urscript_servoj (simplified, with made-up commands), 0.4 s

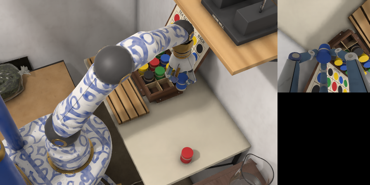R joints 49 25 51 102 -26 56 -76, 535 -77 1005, 12 -4 -99, 4 100 -4, 34, tips 0 -25 146, 22 13 146, -21 12 146. Torso joints 520. Base. Camera -131 -556 2054, 39 42 -82, 74 -67 1
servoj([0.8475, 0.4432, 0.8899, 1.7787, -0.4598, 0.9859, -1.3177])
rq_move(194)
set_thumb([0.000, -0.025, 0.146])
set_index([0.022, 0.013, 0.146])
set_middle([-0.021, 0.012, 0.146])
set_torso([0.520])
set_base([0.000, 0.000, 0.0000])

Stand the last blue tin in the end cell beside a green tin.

servoj([0.6984, 0.4416, 0.8861, 1.8600, -0.4954, 0.9242, -1.1232])
rq_move(221)
set_thumb([0.000, -0.005, 0.136])
set_index([-0.003, -0.002, 0.131])
set_middle([0.004, -0.002, 0.131])
set_base([0.000, 0.000, 0.0001])
